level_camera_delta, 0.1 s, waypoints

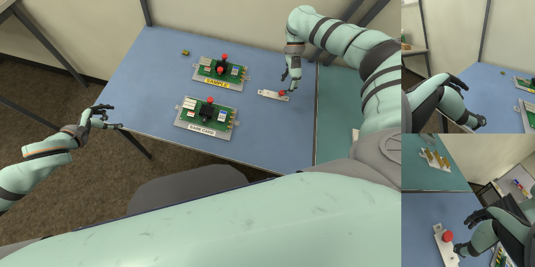R 338 523 428, -1 100 -1, 10 -1 -100, 43, tips 12 12 105, 20 67 105, 5 67 105. L -267 478 259, 65 65 40, 53 0 -85, 42, tips 13 -2 104, 13 -77 105, 5 -36 62. Base. Head -14 63. Camera 609, 1 92 39, 100 -2 0

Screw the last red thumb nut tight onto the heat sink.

R507509502500490498499t500500500i500501500m500500500 L499500500500500500499t500501500i500500500m500500500 B500500500 E501498
